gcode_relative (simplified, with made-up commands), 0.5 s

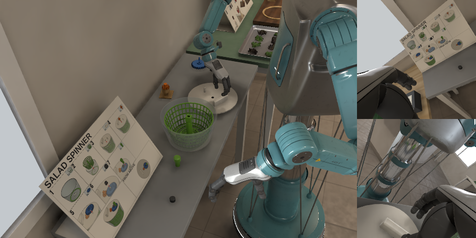R 315 -142 89, -1 1 -100, -57 82 1, 42, tips 15 19 125, 24 75 126, 6 76 125. L 297 551 287, 0 0 -100, -100 0 0, 96, tips 15 12 123, 21 -106 124, 4 -106 125. Base. Camera 371 1077 1006, 8 -74 -66, -100 -6 -6

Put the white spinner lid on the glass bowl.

T1 G91 G1 X-0.2 Y0.0 Z-9.9 A0.1 B0.2 C4.3 S41.5
